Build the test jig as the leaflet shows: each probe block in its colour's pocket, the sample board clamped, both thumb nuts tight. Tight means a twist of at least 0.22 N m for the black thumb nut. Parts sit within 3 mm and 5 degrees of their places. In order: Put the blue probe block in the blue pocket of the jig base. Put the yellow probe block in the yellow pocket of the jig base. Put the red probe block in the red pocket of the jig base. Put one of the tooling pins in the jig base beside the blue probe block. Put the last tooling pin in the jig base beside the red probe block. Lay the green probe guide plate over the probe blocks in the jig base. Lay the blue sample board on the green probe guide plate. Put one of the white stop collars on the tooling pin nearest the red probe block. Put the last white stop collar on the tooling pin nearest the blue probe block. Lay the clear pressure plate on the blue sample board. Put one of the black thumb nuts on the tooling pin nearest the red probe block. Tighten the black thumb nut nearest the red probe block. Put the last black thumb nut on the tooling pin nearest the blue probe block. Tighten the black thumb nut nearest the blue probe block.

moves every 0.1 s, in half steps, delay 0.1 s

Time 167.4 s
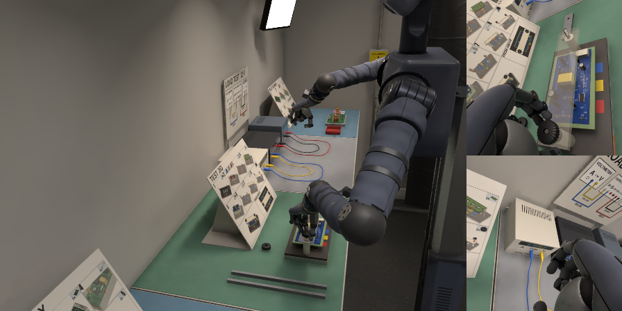C521 R565627652500600500431500572023t516520606i516574607m506543574r490540566l479539559e653574674 L552679533501600500536499407037t515479624i523428625m507428626r490460566l478461559e561610432

L501496506499390504500
L501496504499386504500
L499496504499386504500
L499496504499386504500e596578616
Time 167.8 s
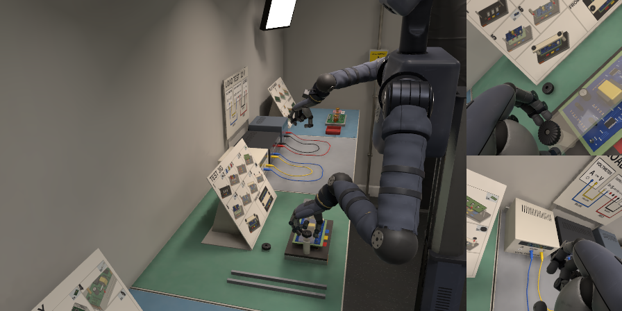C521 R565627652500600500431500572023t516520606i516574607m506543574r490540566l479539559e653574674 L552679533502600501593499463037t515479624i523428625m507428626r490460566l478461559e583629441

L501498504497386504500
L501496506498386502500e569548639
L501496506498394502500
L499496504498412502500
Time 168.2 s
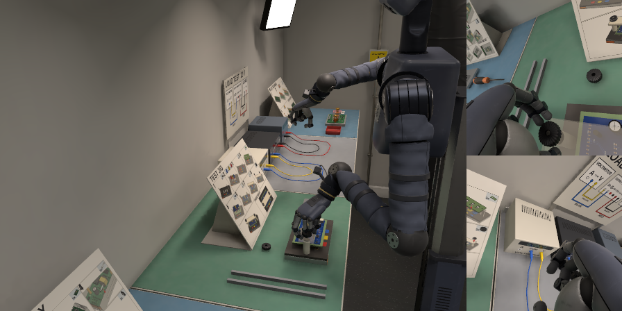C521 R565627652500600500431500572023t516520606i516574607m506543574r490540566l479539559e653574674 L552679534500600501590499544037t515479624i523428625m507428626r490460566l478461559e601643466

L500498502498438502500
L500500502498470500500
L500502502
hold
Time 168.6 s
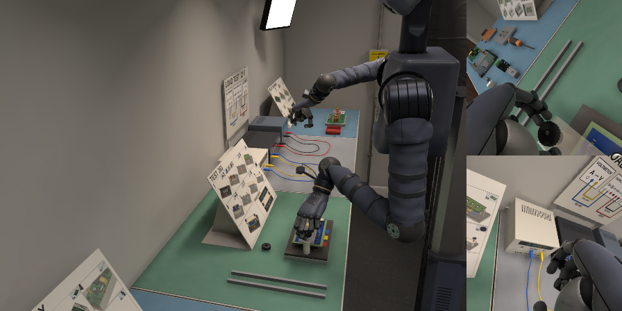C521 R565627652500600500431500572023t516520606i516574607m506543574r490540566l479539559e653574674 L552679534500600500567500574037t515479624i523428625m507428626r490460566l478461559e608645483

hold
hold
hold
L500500500
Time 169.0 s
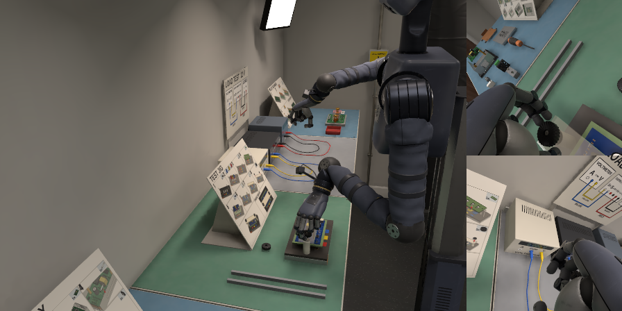C521 R565627652500600500431500572023t516520606i516574607m506543574r490540566l479539559e653574674 L552679534500600500567500574037t515479624i523428625m507428626r490460566l478461559e607645483

Lt500495500i500504500m500506500
hold
Lt500495500i500504500m500506499
Lt500496500i500504500m500501499
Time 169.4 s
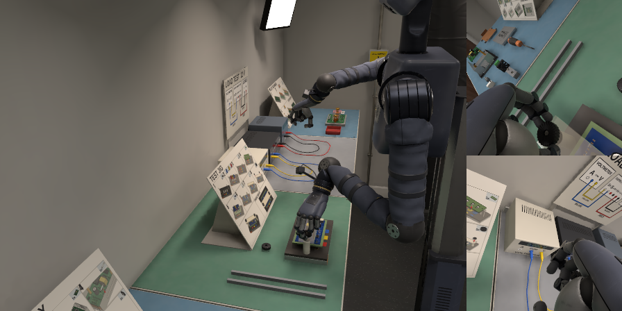C521 R565627652500600500431500572023t516520606i516574607m506543574r490540566l479539559e653574674 L552679534500600500568500574028t515475625i523432625m507432625r490460566l478461559e607645483

Lt500501500
Lt500501500i500501500
Lt500495499m499504499r500500499
Lt501489498i500504499m499506499r500500497l501500498
L502500500500512500500t501489498
L500500500500542500500i499505499r500500497l501500497e482498446
